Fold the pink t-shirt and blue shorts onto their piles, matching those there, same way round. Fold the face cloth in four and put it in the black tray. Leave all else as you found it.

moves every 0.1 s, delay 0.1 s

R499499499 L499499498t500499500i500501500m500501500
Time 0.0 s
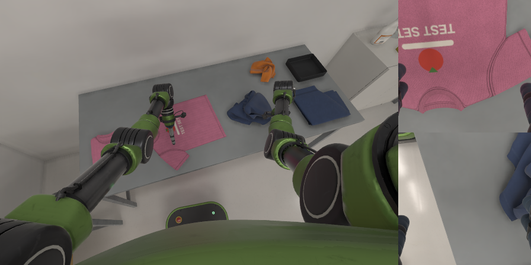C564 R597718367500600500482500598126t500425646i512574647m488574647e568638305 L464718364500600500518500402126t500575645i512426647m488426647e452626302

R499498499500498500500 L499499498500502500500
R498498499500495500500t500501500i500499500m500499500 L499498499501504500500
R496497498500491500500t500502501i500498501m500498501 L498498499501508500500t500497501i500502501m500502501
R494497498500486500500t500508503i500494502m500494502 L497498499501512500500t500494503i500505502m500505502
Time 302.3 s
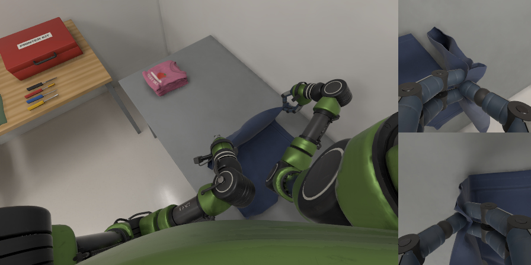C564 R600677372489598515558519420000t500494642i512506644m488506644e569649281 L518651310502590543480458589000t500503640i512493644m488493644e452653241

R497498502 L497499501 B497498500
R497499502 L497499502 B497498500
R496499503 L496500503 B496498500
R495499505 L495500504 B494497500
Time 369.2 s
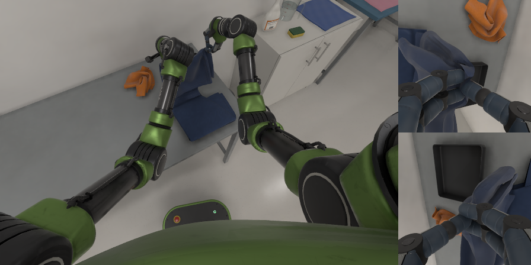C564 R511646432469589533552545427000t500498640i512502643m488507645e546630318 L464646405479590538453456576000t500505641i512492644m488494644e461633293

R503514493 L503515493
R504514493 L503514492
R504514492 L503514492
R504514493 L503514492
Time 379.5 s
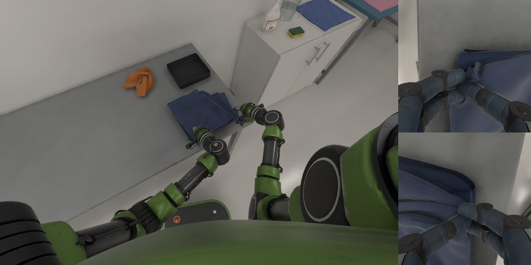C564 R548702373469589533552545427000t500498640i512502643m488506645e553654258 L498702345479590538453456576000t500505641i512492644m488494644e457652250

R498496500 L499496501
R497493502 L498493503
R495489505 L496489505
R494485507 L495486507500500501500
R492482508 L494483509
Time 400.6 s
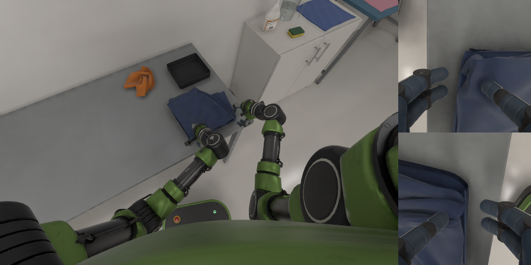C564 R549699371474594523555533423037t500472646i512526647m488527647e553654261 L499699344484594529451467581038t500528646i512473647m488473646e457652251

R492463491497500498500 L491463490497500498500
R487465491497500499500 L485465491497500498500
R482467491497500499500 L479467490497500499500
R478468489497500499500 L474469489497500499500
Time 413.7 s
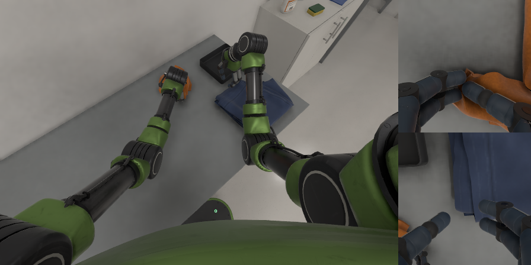C564 R533661397500600500568500427032t500475645i512524647m488524646e549640305 L476692397499600503485497599000t500506638i512494641m488491643e458633294

L500501496t500489496
L500502496t500487494i500511496m500515494
L500503496
Lt500485493i500510496m500516493
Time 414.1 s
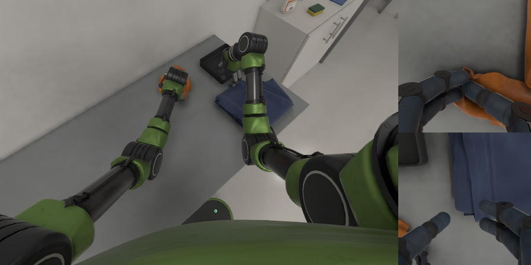C564 R533661397500600500568500427032t500475645i512524647m488524646e549640305 L476693397499600503485496599000t500505640i512497642m488492644e458634293

L500502497
L500502497i500510495
L500503497t500484492i500511495m500517492
hold
hold
Lm500518491
Lt500484491i500511494
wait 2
L499499496
L499494495
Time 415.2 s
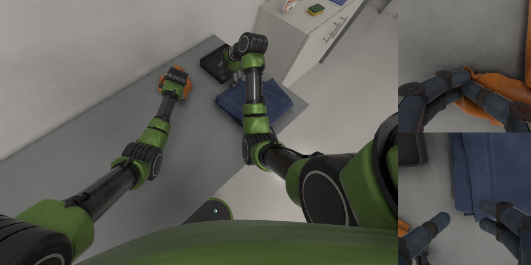C564 R533661397500600500568500427032t500475645i512524647m488524646e549640305 L476693397499600504485496599000t500505640i512497643m488492645e458634293

L499488494500499500500
L498482494500498500500m500518492
L497480492500497500500
L496481490499497500500i500510495
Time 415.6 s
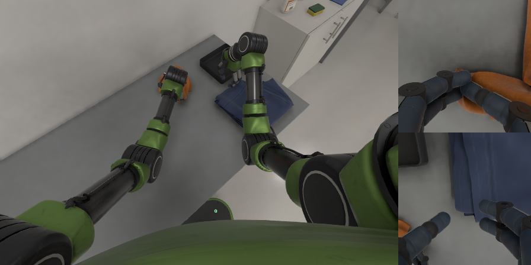C564 R533661397500600500568500427032t500475645i512524647m488524646e549640305 L476689395499600504484496599000t500504640i512499642m488492645e458635291

L494485487499497500500m500518491
L492487486500497500500t500484491
L490489483500496500500i500510495
L488491481500495500500
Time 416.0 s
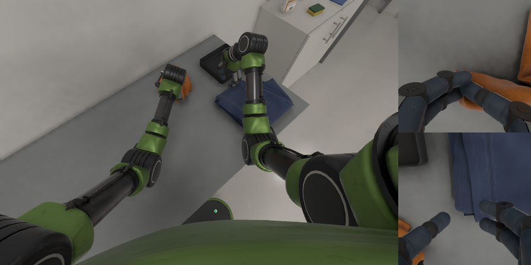C564 R533662397500600500568500427032t500475645i512524647m488524646e549640305 L474684391499600503480497598000t500504640i512499642m488492645e457637289

L486492479500495500500
L485493477500495500500
L484494476500495500500
L484495476500495500500
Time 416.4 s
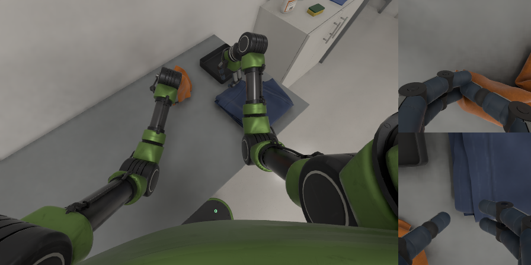C564 R533661397500600500568500427032t500475645i512524647m488524646e549640305 L469681384499600503474497597000t500504640i512499642m488492645e455641283

L484497477500495500500
L484497477499496500500
L484498478499496500500
L485499478499495500500
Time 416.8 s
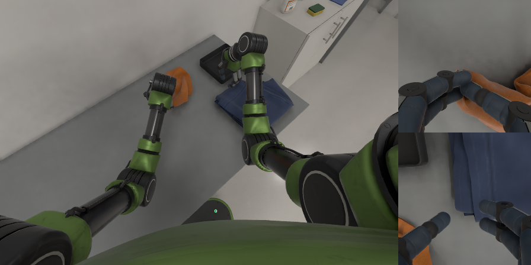C564 R533661397500600500568500427032t500475645i512524647m488524646e549640305 L464680376499600503469497595000t500504640i512499642m488492645e452645276

L485500479500495500500
L485501479500495500500
L485503479500495500500
L485503480500495500500
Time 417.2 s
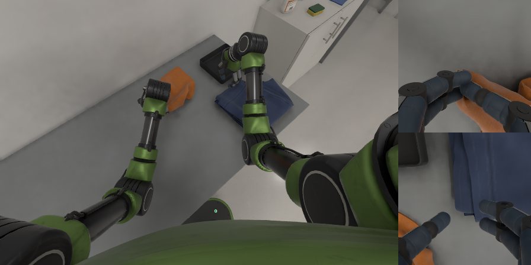C564 R533661397500600500568500427032t500475645i512524647m488524646e549640305 L458680368499600503463497593000t500504640i512499642m488492645e450648268

L486504481500495500500
L487504483500496500500
L489504486500497501500
L491502489500498501500
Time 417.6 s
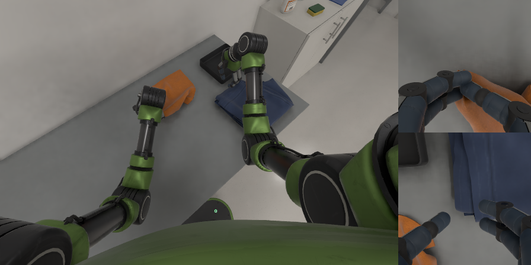C564 R533661397500600500568500427032t500475645i512524647m488524646e549640305 L454682363499600503458497591000t500504640i512499642m488492645e448650264

L495501493
L498500496499499500500
hold
hold
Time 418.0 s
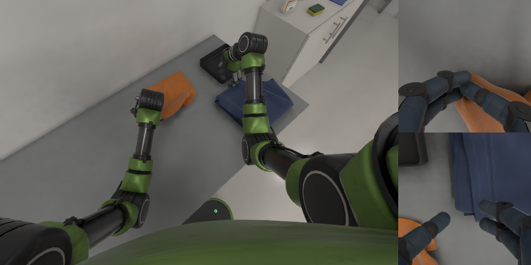C564 R533661397500600500568500427032t500475645i512524647m488524646e550640305 L452682361498600502457497590000t500504640i512499642m488492645e448650261

hold
L500496499501500500500
L501493498
L502488497
L504485496501500500500
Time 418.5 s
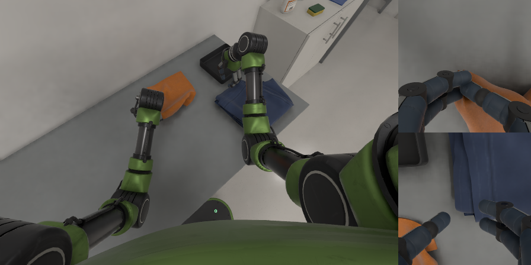C564 R533661397500600500568500427032t500475645i512524647m488524646e550640305 L452681361498600503457497590000t500504640i512499642m488492645e448650261

L505481496
L506479495502500500500
L506478494
L507479494502500501500
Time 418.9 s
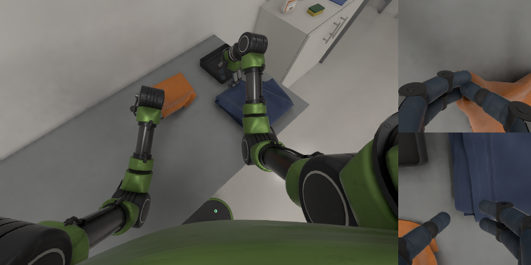C564 R533662397500600500568500427032t500475645i512524647m488524646e549640305 L454676360498600504457496590000t500504640i512499642m488492645e448650262

L507479494
L508480494502500501500
L508480493
L509481492
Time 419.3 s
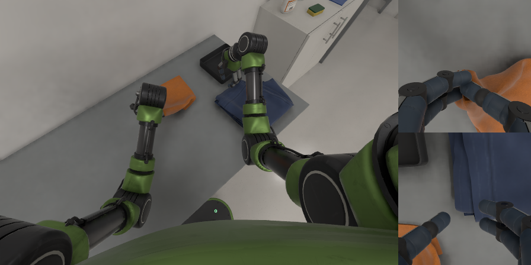C564 R533662397500600500568500427032t500475645i512524647m488524646e549640305 L456669358497600506457493590000t500504640i512499642m488492645e449650262

L510480492502499501500
L511481492
L511481492502499501500
L512482491502499501500
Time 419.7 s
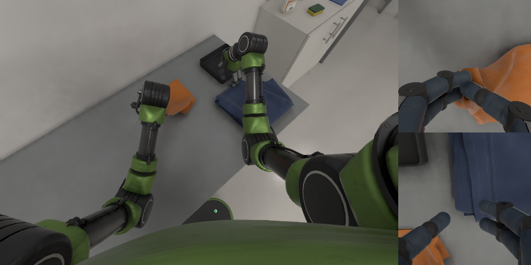C564 R533662397500600500568500427032t500475645i512524647m488524646e549640305 L460662356496600508456491589000t500504640i512499642m488492645e450650262

L512483490502499501500
L513483490502499501500
L513484491502498501500
L512486491
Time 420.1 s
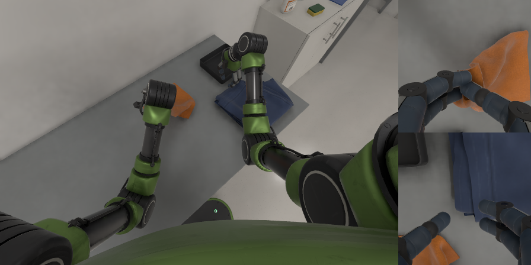C564 R533662397500600500568500427032t500475645i512524647m488524646e549640305 L464656353495599511455488589000t500504640i512499642m488492645e452650262

L510489492
L507492494501499500500
L504495496
hold
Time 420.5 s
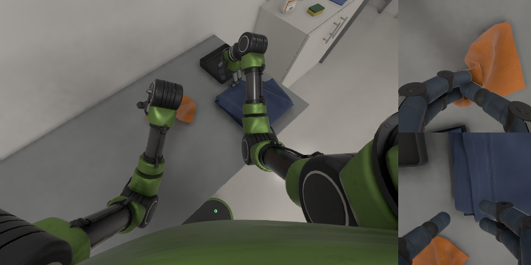C564 R533662397500600500568500427032t500475645i512524647m488524646e549640305 L468652351494599512454487588000t500504640i512499642m488492645e454650263

hold
L500499499
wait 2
R498499496 L498500496
R496499493 L497502492
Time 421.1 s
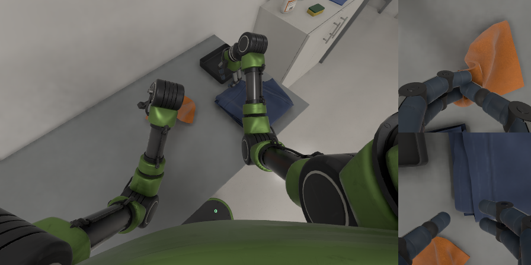C564 R533662397500600500568500427032t500475645i512524647m488524646e549640305 L468652350494599512454486588000t500504640i512499642m488492645e454650263

R493499489500499500500 L495504488499499500500
R490499487500498500500 L494507484499498500500
R488499484 L493508481499497500500
R487499483501498500500 L493510479499497500500
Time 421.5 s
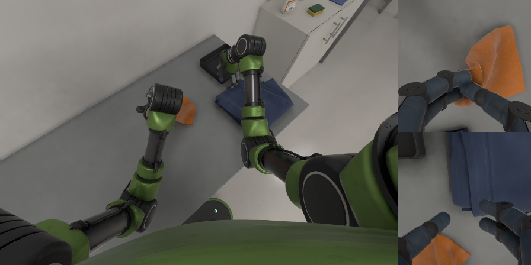C564 R531662394500600500569500427032t500475645i512524647m488524646e549642303 L467653347494599512453487587000t500504640i512499642m488492645e453650260

R486499481501498500500 L493511478498497499500
R486499482500498500500 L493511478
R487499482500498500500 L492512479498498499500
R487500482500498500500 L492512479498497500500
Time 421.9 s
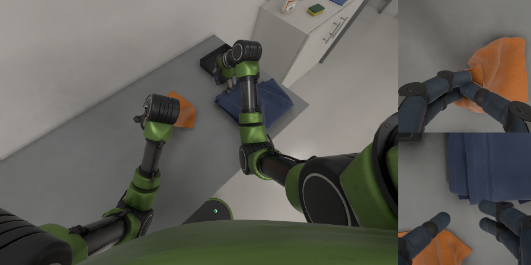C564 R526661388500600500570500429032t500475645i512524647m488524646e548644299 L464657339495599510450489586000t500504640i512499642m488492645e450652253

R487499482500498500500 L492513480
R487500482500498500500 L493513480499497500500
R487499483500497500500 L493514480499497499500
R487501483 L493514481499497499500
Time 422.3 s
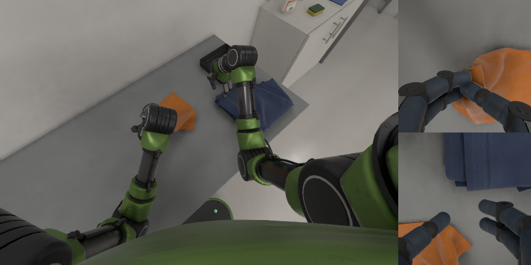C564 R522661382500600501572500431032t500475645i512524647m488524646e546646294 L462662333494600508447490584000t500504640i512499642m488492645e447653246

R487502483500498500500 L493514481499497499500
R487503483500498500500 L493515482
R488504483500498500500 L493516482499497499500
R488505483500498500500 L494516482
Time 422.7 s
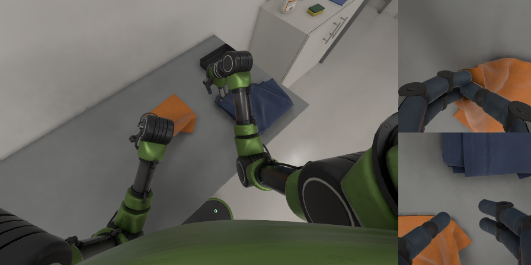C564 R517663376500600501574500433032t500475645i512524647m488524646e545648289 L459668326495600506444492582000t500504640i512499642m488492645e444654237

R488506484500498500500 L494517482499497500500
R488507484 L494517483499497500500
R488508485499498500500 L494518483499497500500
R488509485500498500500 L494518484499497499500
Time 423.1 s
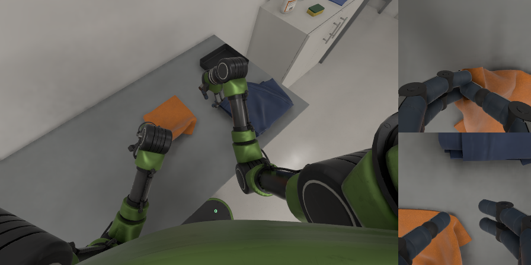C564 R513665372500600501575500434032t500475645i512524647m488524646e545649286 L457673321496600505441493581000t500504640i512499642m488492645e441654231

R490509486500498500500 L494518485500497499500
R491508486 L495516487500497499500
R493507489500499500500 L496514488
R494505492 L497510491
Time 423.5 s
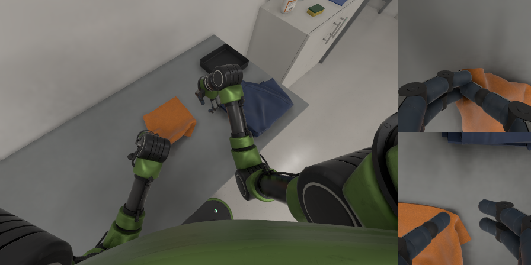C563 R509668367501600501577500436032t500475645i512524647m488524646e545650281 L455680316497600504438494578000t500504640i512499642m488492645e438653223

R496503495 L498506495500499500500
hold
hold
hold
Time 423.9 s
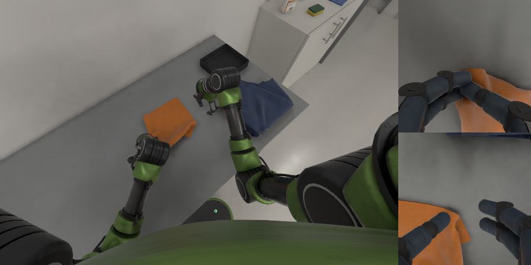C564 R508669366501600501577500436032t500475645i512524647m488524646e545651280 L455682315497600504438494578000t500504640i512499642m488492645e438652222

hold
hold
R501499499
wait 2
R501497499 L500497499
R501491499e500492501 L500491499e500492500
R500483499e500483501 L500483499e500483500
R500474499e500475501 L500474499e500476501
